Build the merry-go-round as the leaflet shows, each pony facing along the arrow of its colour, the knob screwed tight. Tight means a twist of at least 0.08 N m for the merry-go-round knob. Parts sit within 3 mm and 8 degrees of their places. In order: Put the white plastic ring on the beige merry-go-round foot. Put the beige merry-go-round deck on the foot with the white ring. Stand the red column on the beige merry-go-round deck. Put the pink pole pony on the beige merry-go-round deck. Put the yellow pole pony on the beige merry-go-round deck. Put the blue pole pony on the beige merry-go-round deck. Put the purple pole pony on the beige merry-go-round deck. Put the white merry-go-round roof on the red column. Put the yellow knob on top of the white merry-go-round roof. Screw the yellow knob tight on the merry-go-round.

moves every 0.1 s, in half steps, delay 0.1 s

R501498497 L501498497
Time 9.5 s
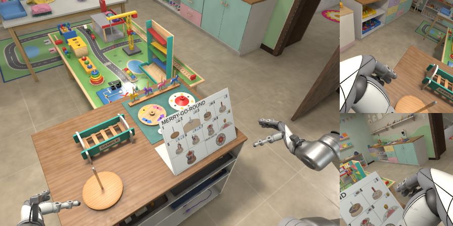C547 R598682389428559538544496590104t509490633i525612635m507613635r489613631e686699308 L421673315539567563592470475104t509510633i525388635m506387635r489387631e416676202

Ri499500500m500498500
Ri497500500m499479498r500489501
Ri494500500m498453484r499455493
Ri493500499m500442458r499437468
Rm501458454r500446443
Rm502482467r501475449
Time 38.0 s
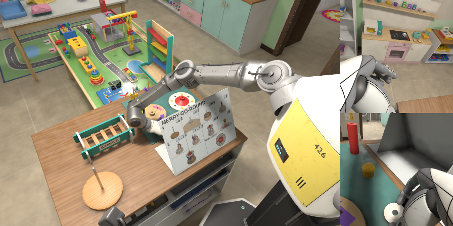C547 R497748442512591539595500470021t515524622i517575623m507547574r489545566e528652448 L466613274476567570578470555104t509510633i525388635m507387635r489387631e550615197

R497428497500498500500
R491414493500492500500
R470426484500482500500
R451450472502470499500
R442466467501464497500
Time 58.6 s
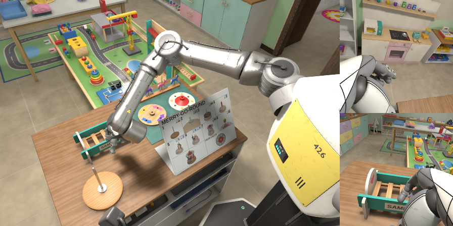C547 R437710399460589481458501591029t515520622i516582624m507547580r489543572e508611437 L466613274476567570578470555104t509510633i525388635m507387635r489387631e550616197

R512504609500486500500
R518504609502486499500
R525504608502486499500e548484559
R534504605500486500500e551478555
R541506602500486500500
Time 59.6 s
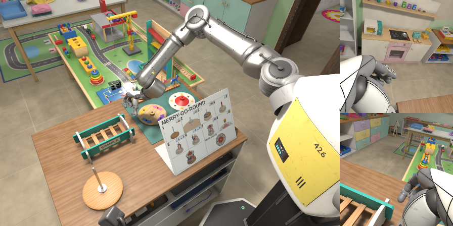C547 R457714451468591473436500577029t515520622i516582624m507547580r489543572e540602469 L466613274476567570578470555104t509510633i525388635m507387635r489387631e550615197

R575504578500486500500
R579504572502486499500
R580506568502488499500e565494529
R567514551500492500500e554510524
R550524536500494500500e544524520
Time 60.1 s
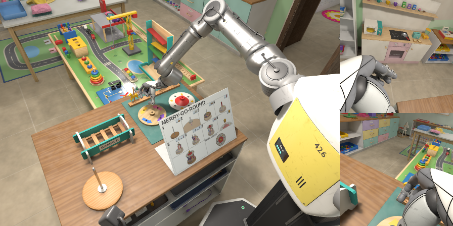C547 R477716470472591470428500569029t515520622i516582624m507547580r489543572e558600478 L466613274476567570578470555104t509510633i525388635m507387635r489387631e550615197

R541528529500494500500e544536520
R535540525500494500500e541552518
R526562518e531572514
R517570511e523584508 Le497500503
R510560505e514572503
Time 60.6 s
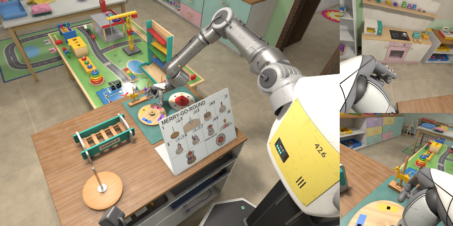C547 R484730476473591469425501566029t515519622i516582624m507547580r489543572e567615482 L466613274476567570578470555104t509510633i525388635m507387635r489387631e550615197

R506540500e506548500
R503516497e502524499
Re502510499
R504498499
hold
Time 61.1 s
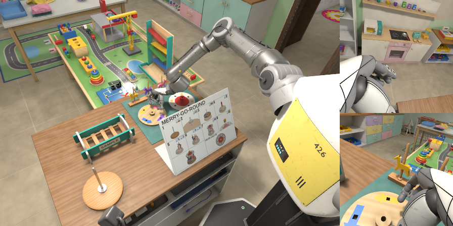C547 R485736477473591469425500566029t515519622i516582624m507547580r489543572e569621482 L466613274476567570578470555104t509510633i525388635m507387635r489387631e550615197

hold
hold
hold
R502496495
hold
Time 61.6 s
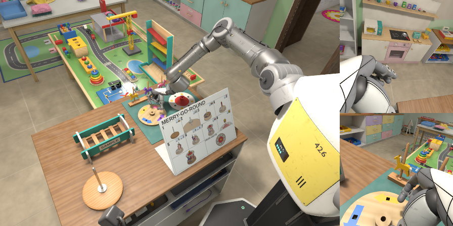C547 R484736476473591469425500566029t515519622i516582624m507547580r489543572e569621482 L466613274476567570578470555104t509510633i525388635m507387635r489387631e550615198

hold
hold
R496508491
R490520485e492532495
R486530482e495548493
R489536483e495552491
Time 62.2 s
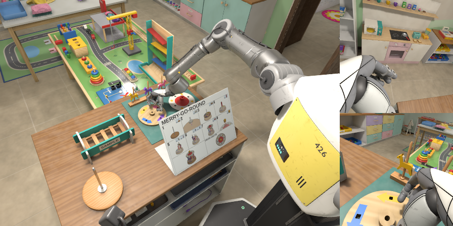C547 R483739475473591469425500566029t515519622i516582624m507547580r489543572e569627481 L466613274476567570578470555104t509510633i525388635m507387635r489387631e550616198

R492532486e496548491
R496524491e502536493
R500512496
R501502497
hold
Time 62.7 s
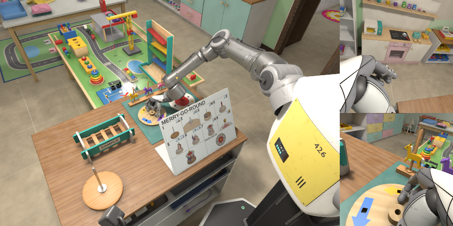C547 R481746472473591469425500566029t515519622i516582624m507547580r489543572e569634480 L466613274476567570578470555104t509510633i525388635m507387635r489387631e550616198

Rt500501500i500498500
Rt501504500i501495500
hold
Rt501504500i501495500
Rt500504500i500495500
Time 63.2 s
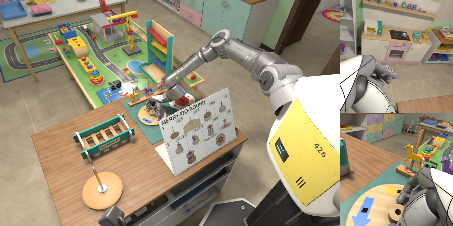C547 R481746472473591469425500566022t515523622i517577623m507547580r489543572e569634480 L466613274476567570578470555104t509510633i525388635m507387635r489387631e550616198

Ri500495500
Rt500504500i500495500
Rt501504500i501495500
Rt501504500i501495500
Rt500502500i500497499r500500499
Rt500507498i501492496m500500497r500500497
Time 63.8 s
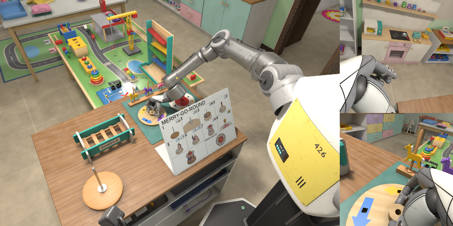C547 R481746472473591469425500566015t516527622i518571624m507547580r489543571e569634480 L466613274476567570578470555104t509510633i525388635m507387635r489387631e550616198

Rt501513496i502488494
Rt501513496i502487494m500500496r500500497
Rt501514496i502487495m500500497r500500497
Rt501513497m500500497r500500497
Rt501513497m500500497r500500497
Rt501513497m500500497r500501497
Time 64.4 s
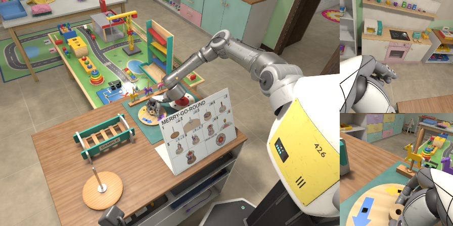C547 R481746472473591469425500566013t516529622i518570623m507547575r489544566e569634480 L466613274476567570578470555104t509510633i525388635m507387635r489387631e550616198

Rt501513497m500500497r500501497
Rt501513497m500500497r500501497
Rt501513497m500500497r500501497
Rt501513496m500501497
Rt501513496r500501499
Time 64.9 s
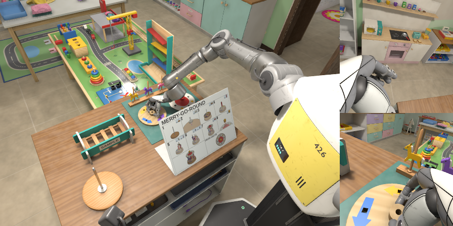C547 R481746472473591469425500566013t516529622i518570623m507547570r489545561e569634480 L466613274476567570578470555104t509510633i525388635m507387635r489387631e550616198

R504496499t501513496m500501498r500501499
Rt501513497m500501499
Rt501513497
Rt501513497
Rt501513496
R502484499t501513496
R502462499t501513496e502476506
R504436499t501513497e515460511
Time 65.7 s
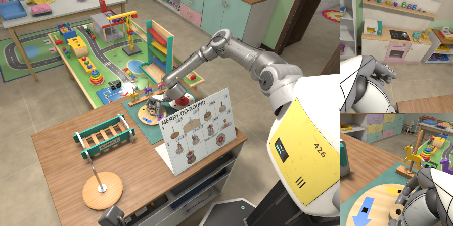C547 R481741472473591469425500567014t516529622i518570623m507549568r489546560e570632481 L466613274476567570578470555104t509510633i525388635m507387635r489387631e550616198

R504412499t501513497e516438513
R502396495t501513497
R500390489500500500500t501513496
R493394475500504500500t501513496
R481406451500508500500t501513496
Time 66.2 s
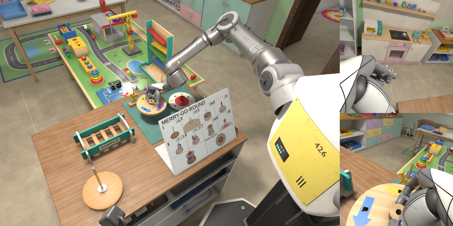C547 R480717470472591470426499568014t516529622i518570623m507549568r489546560e573611483 L466613274476567570578470555104t509510633i525388635m507387635r489387631e550616197

R473426429499512498500t500513496
R465448410500516500500t500513496
R463466403500518500500t501513497i502488496
R459476398498518501500t500507499i501494499
R457480399500518500500t500506500i501495500e441572480
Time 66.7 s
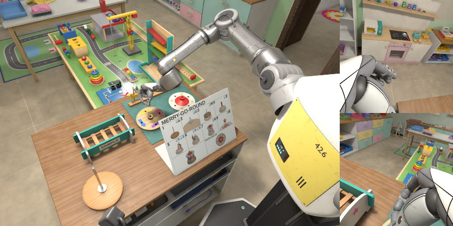C547 R470704447468591474437500578000t519543619i520557619m507549567r489546560e566616482 L466613274476567570578470555104t509510633i525388635m507387635r489387631e550615198

R514502525500496500500t499495504i499505505m500498513r500497511e510486503
R534510566t499498503i499502504
Rt500500502i499500503
Rt501503501i500497501
Rt500504500i500496500
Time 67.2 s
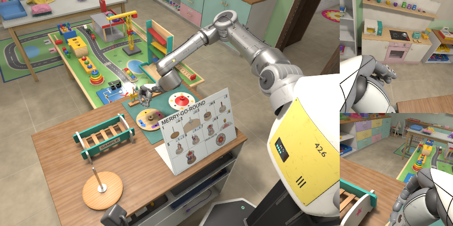C547 R472705451469591474436500577000t518542622i519558624m507547580r489543571e568613482 L467612274476567570578470555104t509510633i525388635m507387635r489387631e550615197

R500502500t499497500i499504500
R508516510500498500500t499493500i499508500
R519532523500494500500t499490500i499511500
R530548533501492502500t498489500i498512500
R533560541499492503500t498489500i498511500
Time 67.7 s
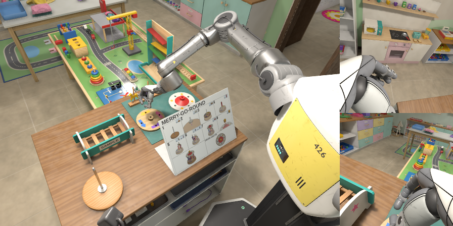C547 R474712455470591473433500574008t517533622i518568624m507547580r489543571e570615483 L466613274476567570578470555104t509510633i525388635m507387635r489387631e550616198

R534570545498492501500t498489500i498511500
R534572545500492500500t498489500i499510500
R531570537501492502500i499507499
R526562529499494503500
R515546516e514550497
